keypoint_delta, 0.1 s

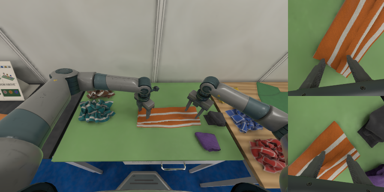R 323 618 397, -1 100 1, 67 2 -74, 67. L -1 619 395, -1 100 2, 66 2 -75, 67. Base. Head 0 48. Camera 1467, 0 75 67, 100 0 0

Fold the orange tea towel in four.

R508499483493500486507500514 L497499481505500514491500486 B500500500
